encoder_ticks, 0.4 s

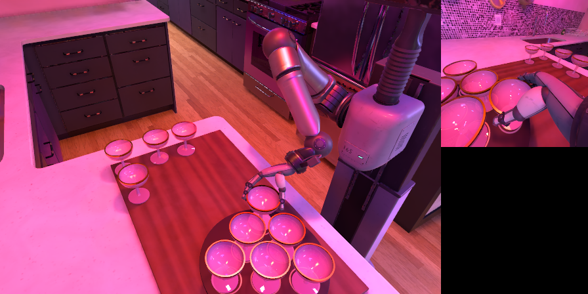R joints 142 22 48 133 62 73 6, 477 -27 1030, 60 38 -70, 53 -85 0, 80, tips 12 -6 104, 19 91 103, 3 84 106, -10 83 102. Torso joints 750. Base. Camera 869 309 1623, -47 -62 -63, -80 60 0
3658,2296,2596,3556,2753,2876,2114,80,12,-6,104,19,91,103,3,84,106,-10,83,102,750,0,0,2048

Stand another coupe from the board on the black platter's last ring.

3639,2284,2586,3556,2730,2878,2137,65,13,6,105,17,81,105,4,77,106,-10,83,102,750,0,0,2048
